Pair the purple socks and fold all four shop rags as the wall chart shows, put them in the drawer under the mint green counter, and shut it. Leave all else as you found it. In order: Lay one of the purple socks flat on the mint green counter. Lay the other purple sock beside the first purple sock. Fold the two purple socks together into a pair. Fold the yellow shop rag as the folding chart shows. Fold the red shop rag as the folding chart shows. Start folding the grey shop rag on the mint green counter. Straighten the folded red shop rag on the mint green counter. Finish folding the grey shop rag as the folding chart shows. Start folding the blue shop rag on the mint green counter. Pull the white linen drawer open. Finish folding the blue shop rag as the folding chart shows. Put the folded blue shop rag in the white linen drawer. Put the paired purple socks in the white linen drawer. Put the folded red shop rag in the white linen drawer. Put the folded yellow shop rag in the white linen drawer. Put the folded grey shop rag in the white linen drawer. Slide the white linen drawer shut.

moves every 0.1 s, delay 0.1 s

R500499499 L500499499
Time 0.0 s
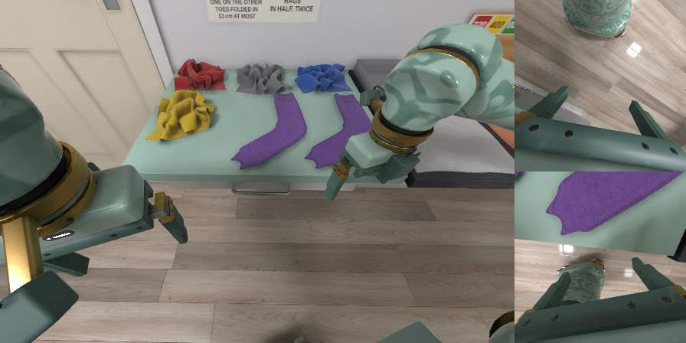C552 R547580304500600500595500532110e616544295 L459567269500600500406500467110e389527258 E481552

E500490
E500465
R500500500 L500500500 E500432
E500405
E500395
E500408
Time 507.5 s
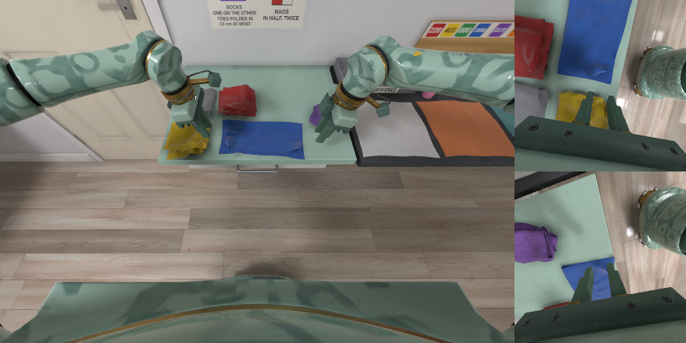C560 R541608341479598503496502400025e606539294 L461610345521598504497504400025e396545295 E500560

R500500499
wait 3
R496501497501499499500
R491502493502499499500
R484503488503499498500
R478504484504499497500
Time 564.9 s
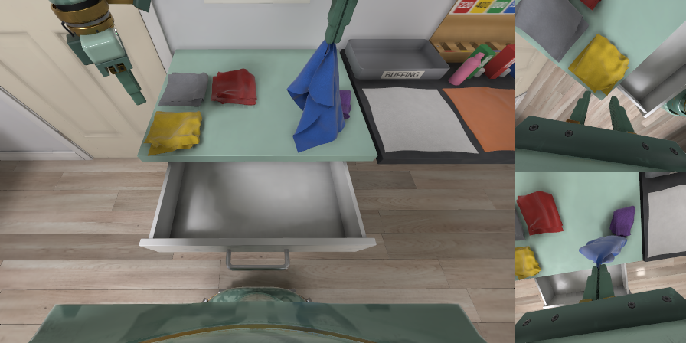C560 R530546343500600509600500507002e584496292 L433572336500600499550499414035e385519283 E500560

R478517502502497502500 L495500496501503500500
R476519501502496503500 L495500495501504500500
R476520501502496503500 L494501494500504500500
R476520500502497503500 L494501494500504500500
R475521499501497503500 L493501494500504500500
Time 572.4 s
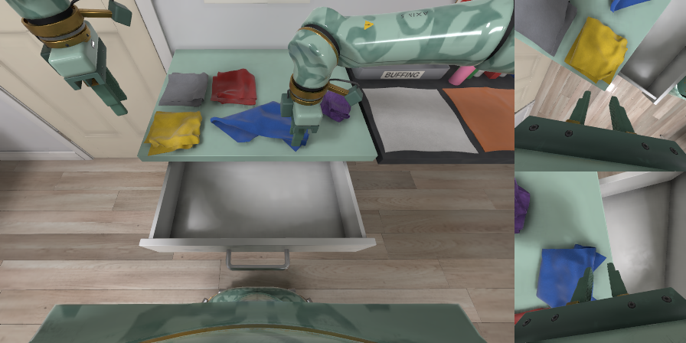C560 R521595328499600500502500400027e586525301 L426574330500600500536500407035e378520276 E500560

hold
R500499500500500500500
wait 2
R500501499500497500500
R500503498500493500500
R500505497500488500500
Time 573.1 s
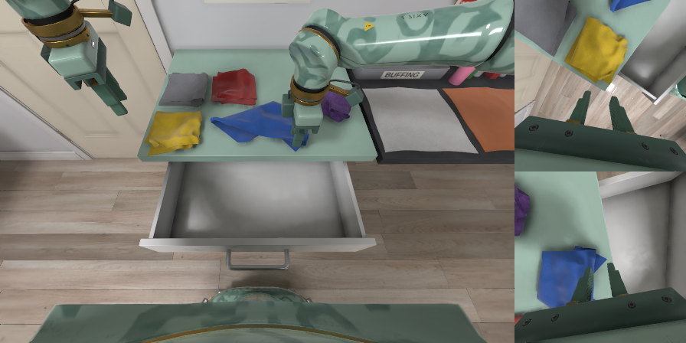C560 R522595328500600500502500400027e587525301 L426574330500600500536500407035e378520276 E500560

R500506496500484500500
R499508496500482500500
R499509496500482500497
R499509497500485500500
R500508498500490500500
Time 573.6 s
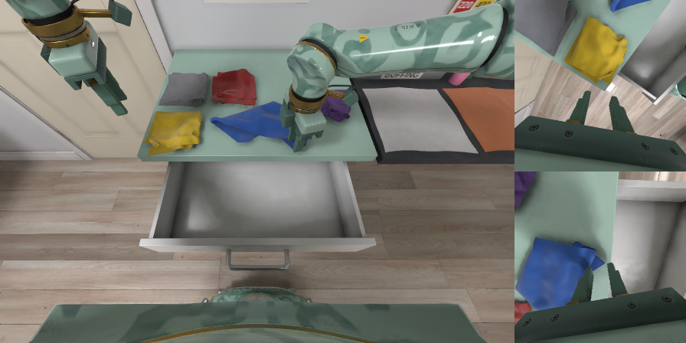C560 R521599326500600500530500404027e586526301 L426574330500600500536500407035e378520276 E500560

R500507499500495500500
R500507500
R499506502
R499504502
R500504501
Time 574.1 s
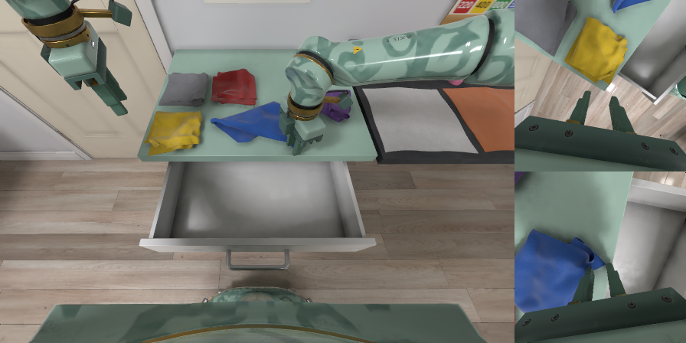C560 R521603327500600500538500408023e586528302 L426574330500600500536500407035e378520276 E500560

hold
hold
R500503500
R500502500
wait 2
R500502500499500500494
R500502500499500500496
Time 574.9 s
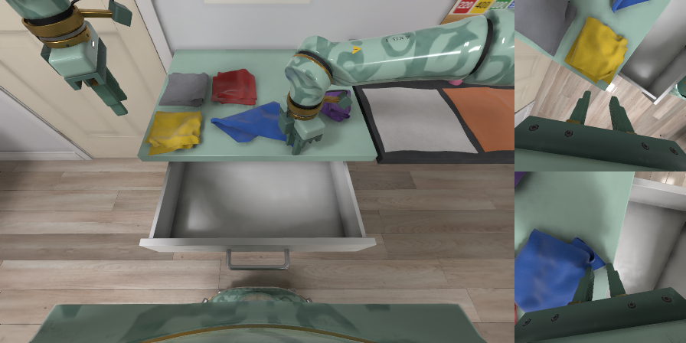C560 R521603327500600500538500408019e585528302 L426574330500600500536500407035e378520276 E500560

hold
R501502499500500500500
R500502499500500500495
hold
hold
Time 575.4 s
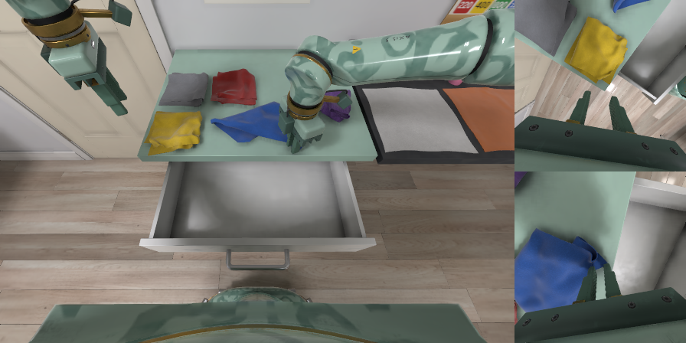C560 R521603327500600500538500408014e585528302 L426574330500600500536500407035e378520276 E500560

R501502499499500500494
R501502499499500500495
hold
hold
R500502499
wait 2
R500502499500500500503
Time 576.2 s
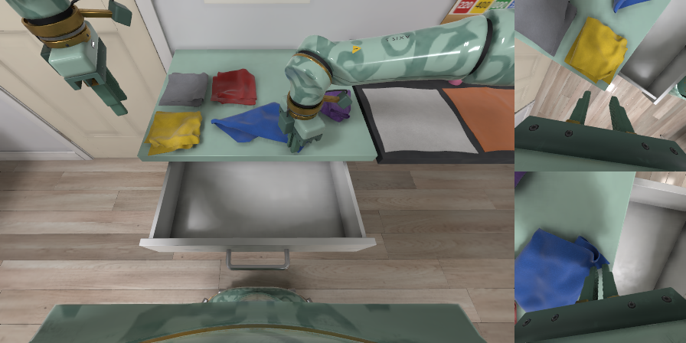C560 R521603327500600500539500408009e585528302 L426574330500600500536500407035e378520276 E500560

R500502499500500500503
R501502499500500500496
hold
hold
hold
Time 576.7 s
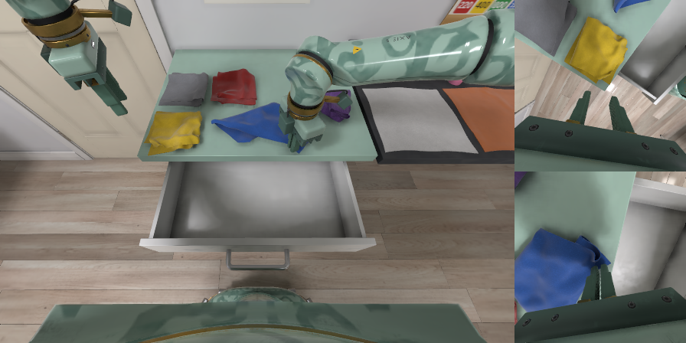C560 R521603327500600500539501408005e586528302 L426574330500600500536500407035e378520276 E500560

R500502499499501500495
hold
hold
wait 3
R501498499
R501494498
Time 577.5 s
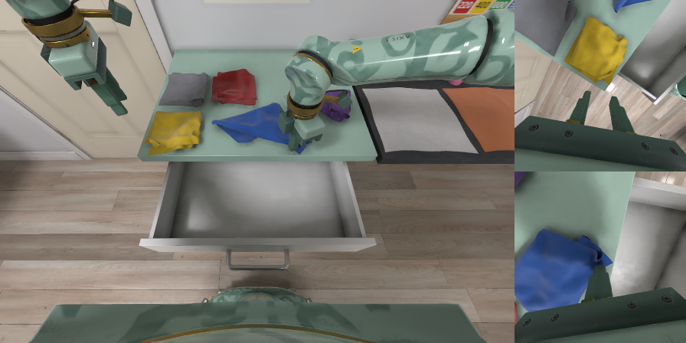C560 R521603327500600500538500407000e585528302 L426574330500600500536500407035e378520276 E500560

R501488498
R501483497
R501481497
R501481497
R501484498
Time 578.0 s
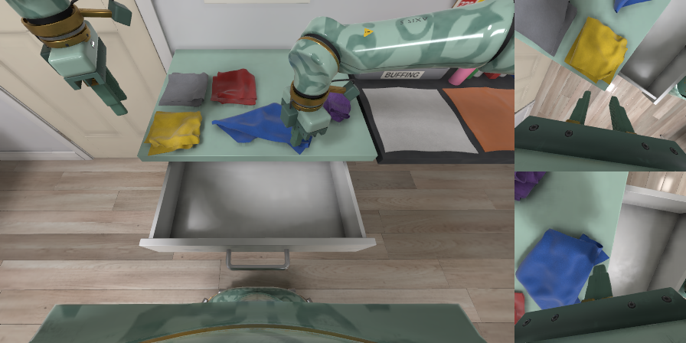C560 R522596326499600500538500407000e587524301 L426574330500600500536500407035e378520276 E500560

R501489498
hold
R500498499
hold
hold
R504498501500501500510 L504500499500499500503
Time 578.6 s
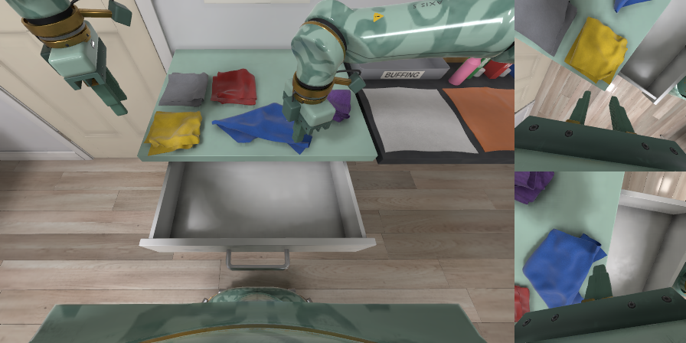C560 R522592325500600500538500408000e587522300 L426574330500600500536500407035e378520276 E500560

R509497502500502500511 L509501500500496500507
R517494503500505500500 L516503500500493500500
R524492503500507500506 L521504500499490500503
R529490504500509500500 L524504500499488500500
R533489505500509500506 L527504500500487500503
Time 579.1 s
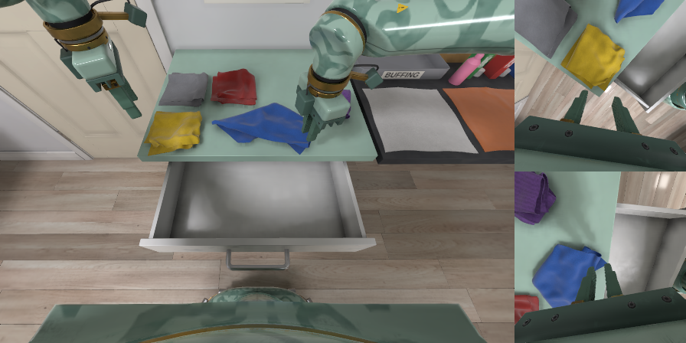C560 R530589327499600500531500405017e593520298 L433575330500600499546499411045e381520279 E500560

R534488505500509500500 L530506500500487500500
R533488505500510499505 L533508501500486500503
R531490505500509499500 L537509501500484500500
R527491505500508500506 L541511501500482500500
R520493503500506500500 L544512501500481500500
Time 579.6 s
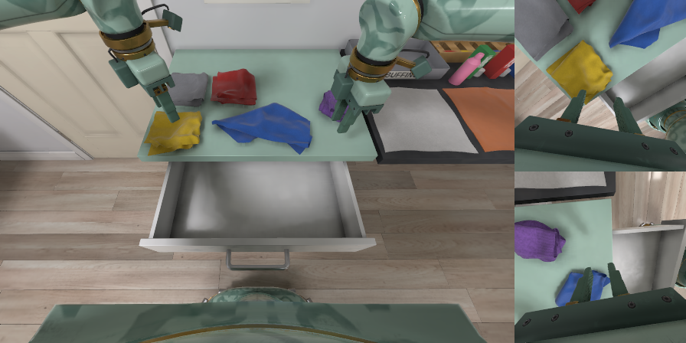C560 R546584330499600500515500401034e604518290 L450579331500600499568500427051e390523288 E500560

R513495501500504499500 L543513501500482499505
R506497501 L540513500500483499500
L535513500500484500500
R500499499500500500500 L531514500500486500500
L527515500501488500500
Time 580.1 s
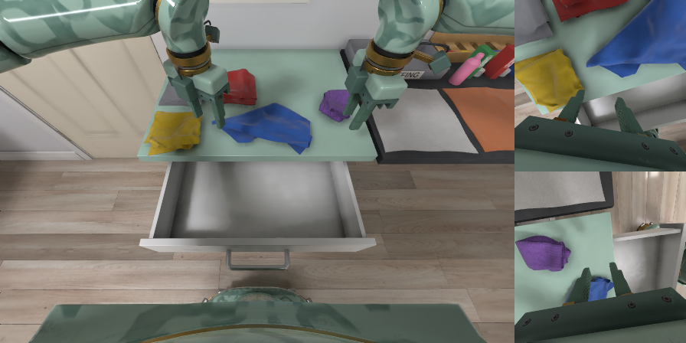C560 R551582331500600500510500400034e607517288 L471586332500600499587500451056e406528298 E500560

L524517500501488499500
L523517500500489499500
L521517500500490500500
L519516499500491500500
L513512499500493500500
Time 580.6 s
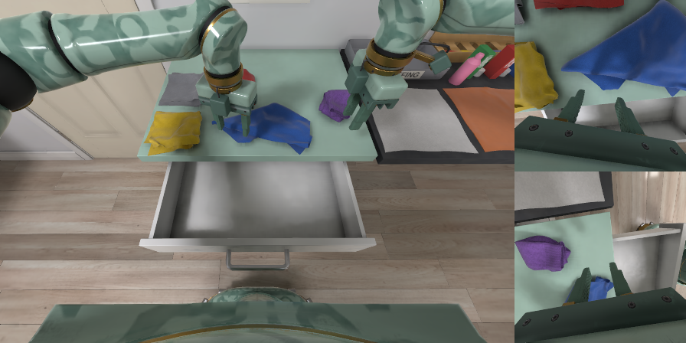C560 R551582331500600500510500400034e607517287 L483595332500600499595500470056e417535302 E500560

L508507499500496500500
L504503500501498500500
hold
hold
hold
hold
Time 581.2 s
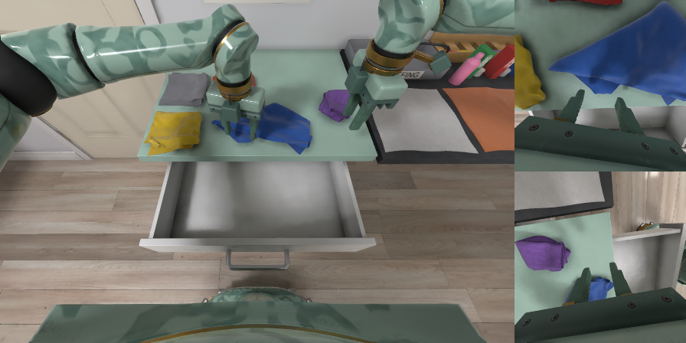C560 R551582331500600500510500400034e607517287 L487598332500600500597500475056e420538303 E500560

L500503500500497500500
L501508501500494500497
L502513502500491500500
L502515503500489500500
L502514503500490500500
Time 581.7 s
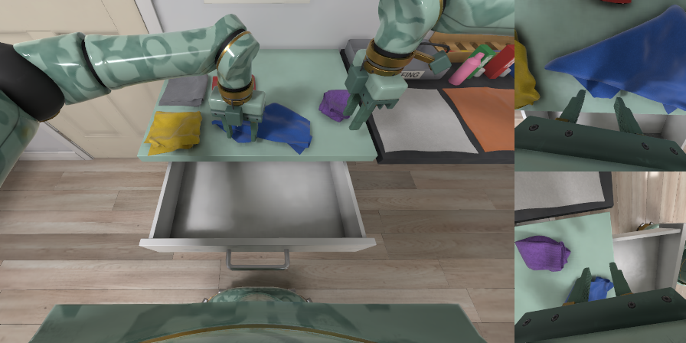C560 R551582331500600500510500400034e608517287 L487602333500600500599500485053e421540303 E500560

L501511502500492500500
L501505500
L500502499500499500497
R500500500 L500502499
L500502499500500499500
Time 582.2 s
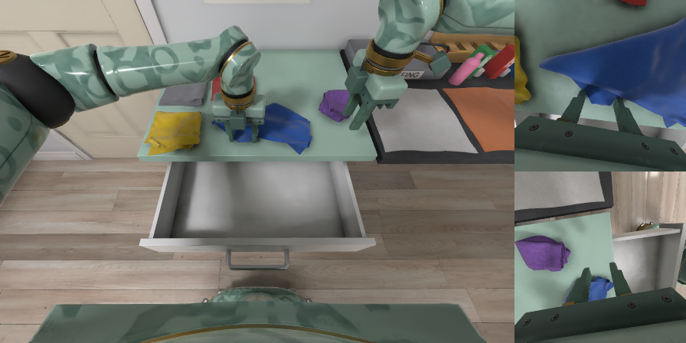C560 R551582331500600500510500400034e608517288 L487606334500600500600500494050e422543304 E500560

hold
hold
L500502499499500500490
L500502499499500500490
L501502499500501500503
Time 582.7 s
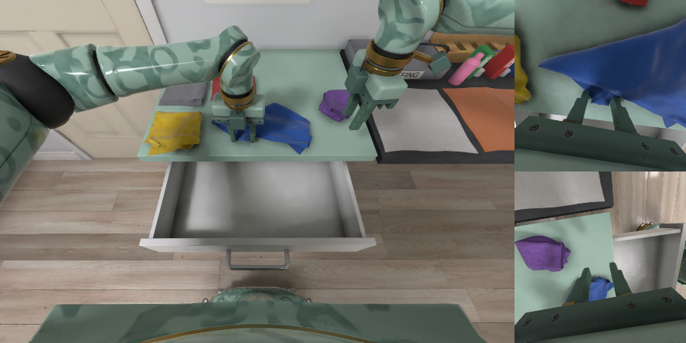C560 R551582331500600500510500400034e607517288 L487606334500600500600500495040e422543304 E500560

L501502499500501499500
L500502499500500499490
L500502499500500499490
hold
hold
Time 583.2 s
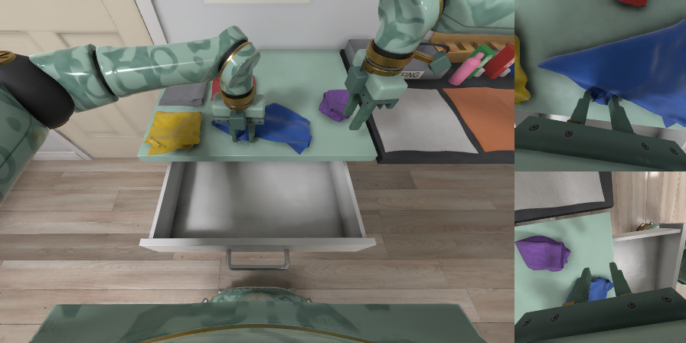C560 R551582331500600500510500400034e608517288 L488606334500600500600500494033e422543304 E500560

L500502499499500500490
L500502499499500500490
hold
hold
L500502499500501500490
L500502499500501500490
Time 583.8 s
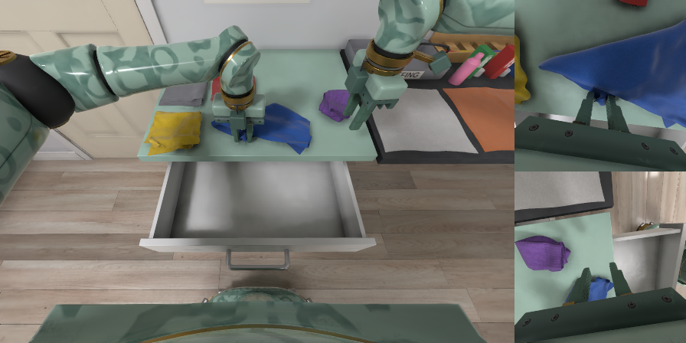C560 R551582331500600500510500400034e608517288 L487606334500600500600500495022e422543304 E500560

hold
L500502499499500499504
L500502499499500499494
L500502499500500500492
L499502499500500500491
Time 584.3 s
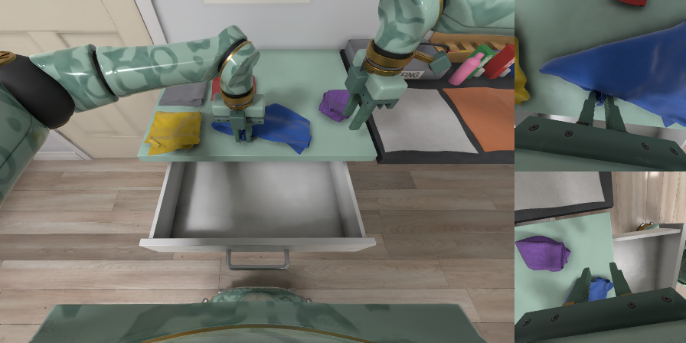C560 R551582331500600500510500400034e607517288 L488606334501600500600499494006e422543303 E500560

hold
hold
L500502499500500500495
hold
hold
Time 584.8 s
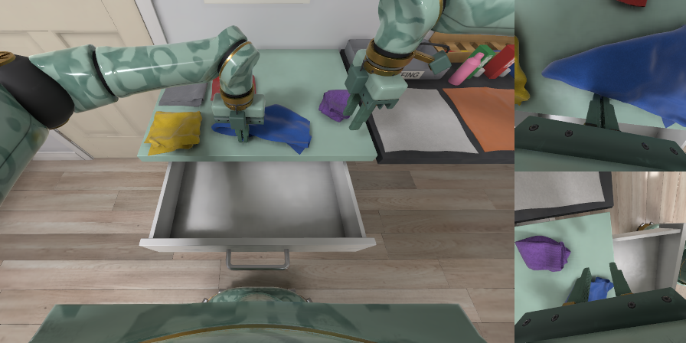C560 R551582331500600500510500400034e608517288 L488606334501600500600499495004e422544303 E500560

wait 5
L500499498
L500495497
L500490496
L500485496
L500482496
L500480497
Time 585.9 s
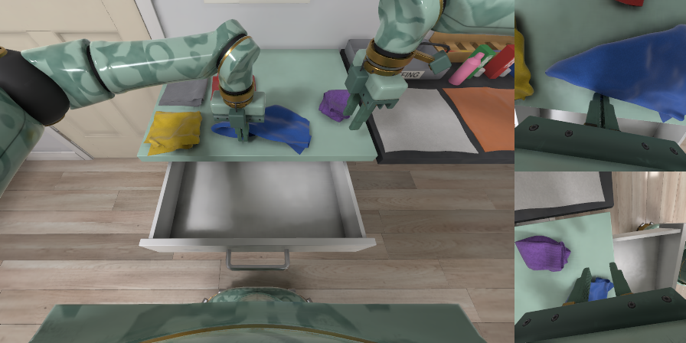C560 R551582331500600500510500400034e608517287 L488602333501600500600499494004e421542303 E500560

L501478498
L502476499500501500500
L502474500
L503472501501501499500
L504470500501501499500
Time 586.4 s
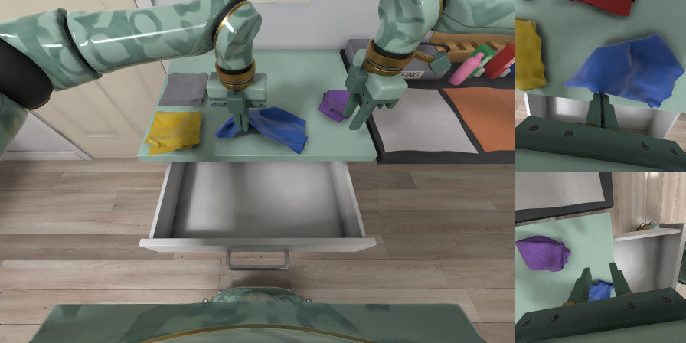C560 R551582331500600500510500400034e607517287 L488591333501600500600499494004e421534304 E500560

L505467500502501499500
L505466501502501498500
L505467501502502498500
L505468501502502498500e504486499
L506467501502501498500
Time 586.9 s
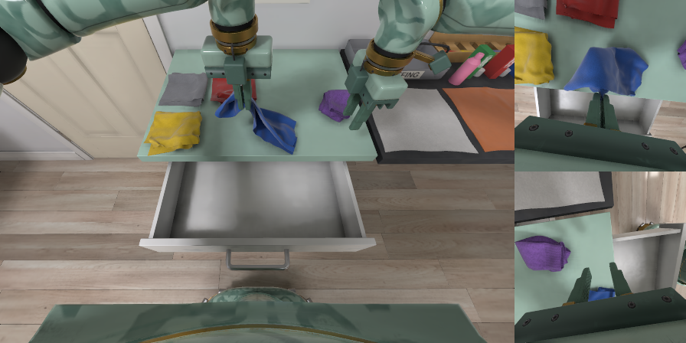C560 R551582331500600500510500400034e607517287 L491574333504600503600497492004e422525303 E500560

L507467501502501498500
L507467502502502498500
L508465502502502497500
L509463502503502497500
L510462502503502497500
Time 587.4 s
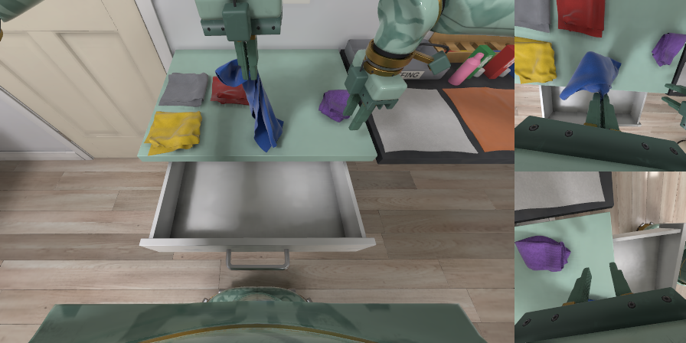C560 R551582331500600500510500400034e607518288 L494557335508599507599493489004e425516302 E500560

L511462502503502496500
L511464502503502496500
L510467502503502496500
L508471502503502497500
L507475502502502497500
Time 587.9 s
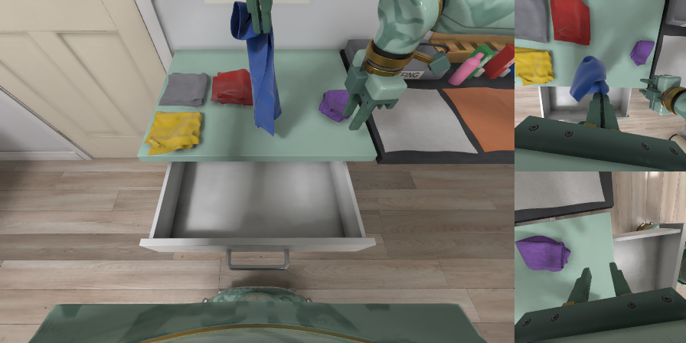C560 R551582331500600500510500400034e607518288 L500539337514598511598488485004e430506300 E500560

L505482501502501498500
L504488500
L502494500
hold
hold
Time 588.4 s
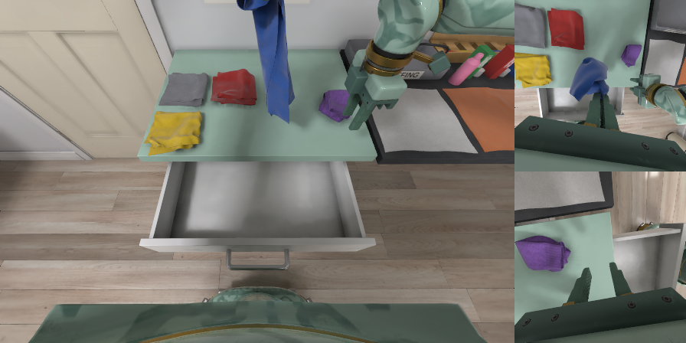C560 R551582331500600500510500400034e607518288 L502530337517598514597486483003e433501298 E500560

hold
hold
hold
hold
hold
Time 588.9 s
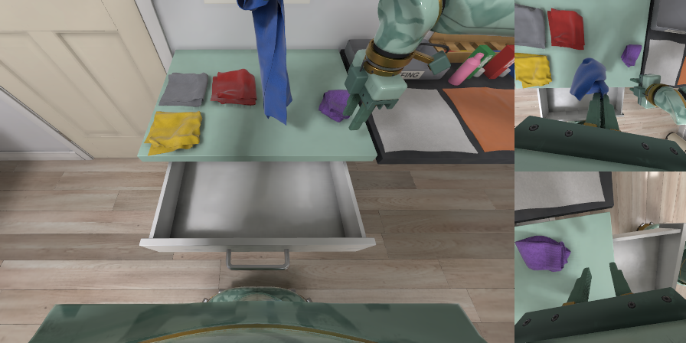C560 R551582331500600500510500400034e607518288 L502530337517598514597486483003e433501298 E500560

hold
hold
hold
hold
hold
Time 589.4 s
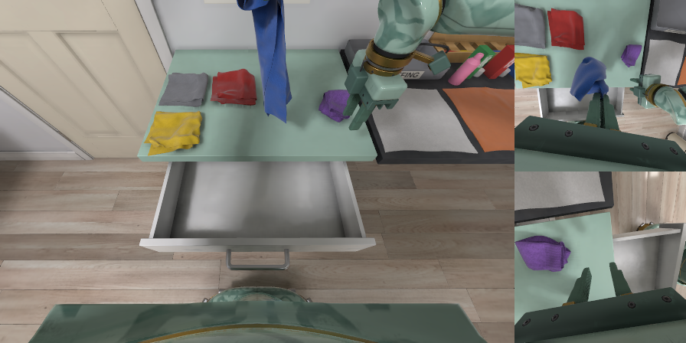C560 R551582331500600500510500400034e607518288 L502530338517598514597486483003e433501298 E500560

hold
hold
hold
hold
hold
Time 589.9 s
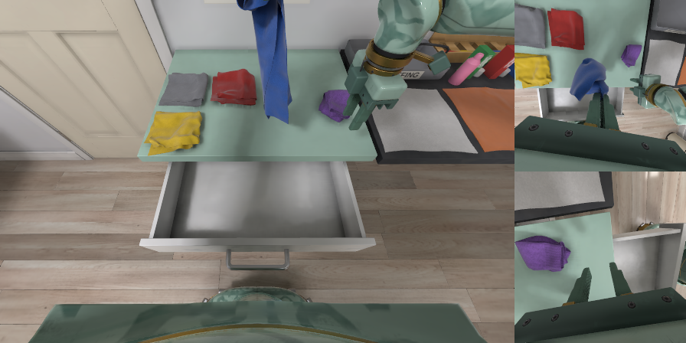C560 R551582331500600500510500400034e607518288 L502530338517598514597486483003e433501298 E500560

hold
hold
hold
hold
hold
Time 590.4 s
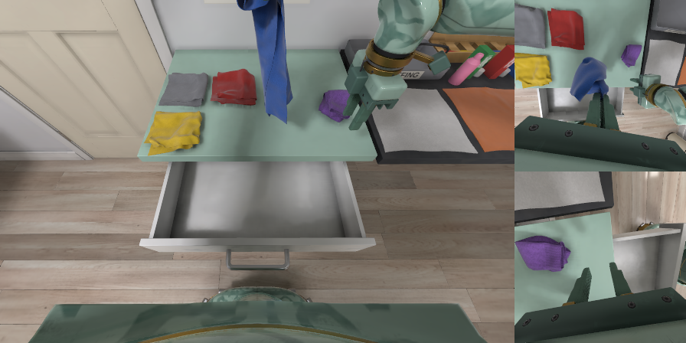C560 R551582331500600500510500400034e607518288 L502530338517598514597486483003e433501298 E500560

hold
hold
hold
hold
hold
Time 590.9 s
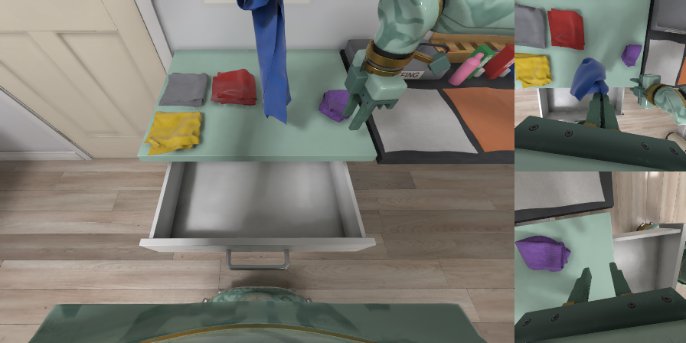C560 R551582331500600500510500400034e607518288 L502530337517598514597486483003e433501298 E500560

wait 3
E500487
E500461
E500431
E500410
E500411
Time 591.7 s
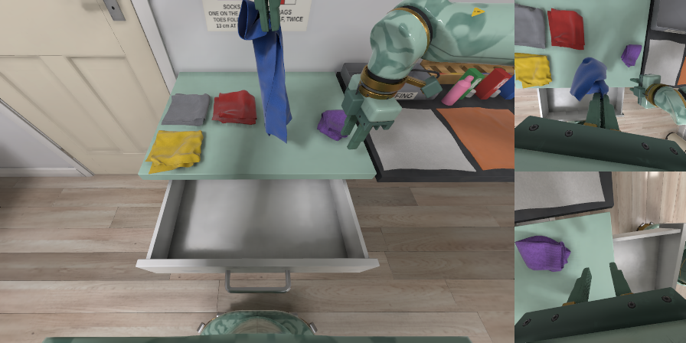C553 R551585329500600500509500400034e608520286 L502532336517598514597486483003e433504296 E500553

E500434
hold
hold
hold
hold
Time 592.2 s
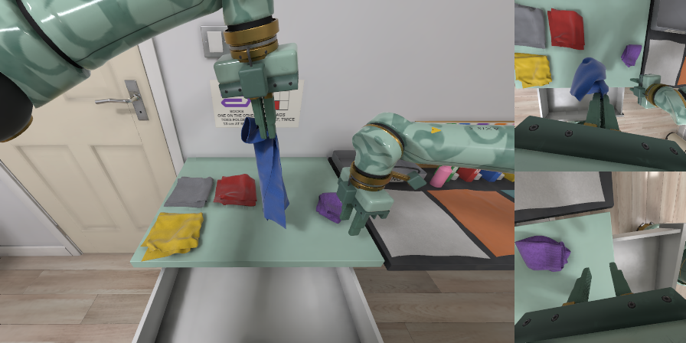C535 R551591325500600500509500400034e608526282 L503539332517598514597486482003e433510293 E500535

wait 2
L500499497498500499500
L499498495496500499500
L498497491493500500500
L497496488490500501500
L496495484486500501500
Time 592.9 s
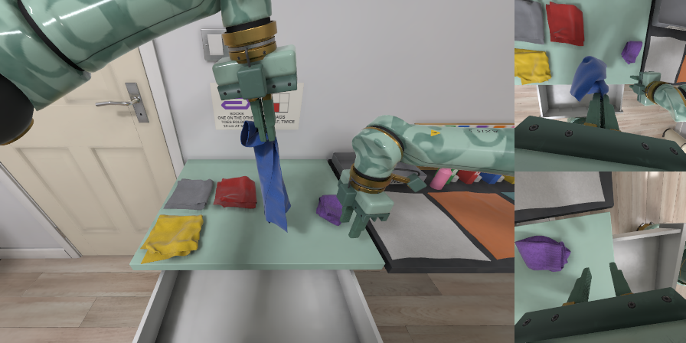C534 R551591325500600500509500400034e608526281 L502538330518598508597484483003e433510293 E500534

L495495482484500501500
L494494480482500501500
L494494479481500501500
L495494479481500501500
L495494479481500501500
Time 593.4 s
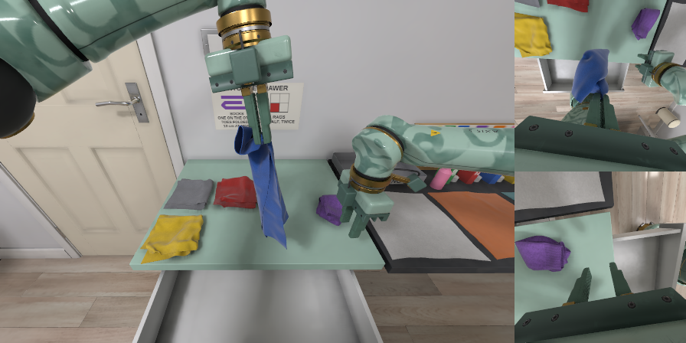C534 R551591325500600500509500400034e608526282 L500536321516597480598482489003e436508292 E500534

L495494480481500501500
L495494481483500501500
L496495483485500502500
L496496485487500502500
L497497489491500501500
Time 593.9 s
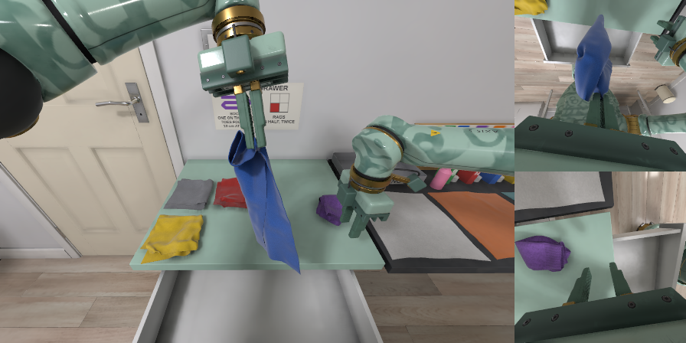C534 R551591325500600500509500400034e608526282 L497533311514586451598481496003e438508292 E500534

L498498493494500500500
hold
hold
hold
hold
